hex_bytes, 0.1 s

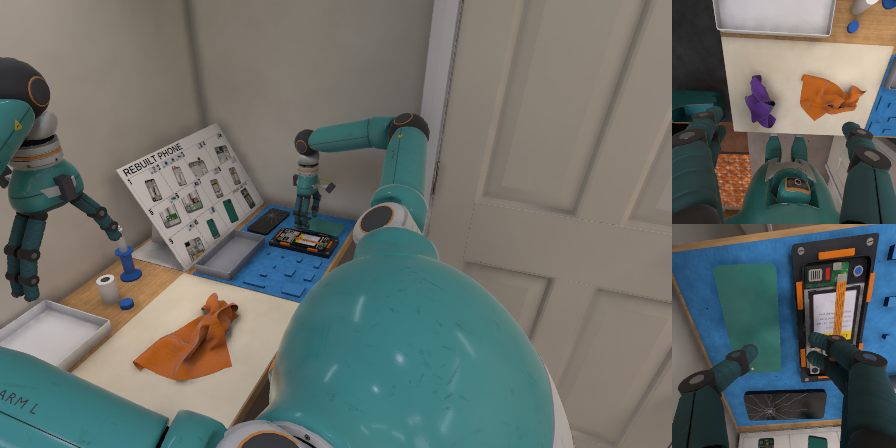R -69 613 1079, 0 100 0, -39 0 -92, 55, tips 0 -38 146, 12 34 147, -12 34 147. L -372 350 492, 0 100 0, 34 0 94, 126, tips 0 75 145, 12 -74 147, -12 -74 147. Base. Camera 664, 1 50 86, 100 -2 0

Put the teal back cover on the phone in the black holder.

81D7B880C7FD800810A89800800800800800800800800800800800800800800800000800800800800800800800800800800800800
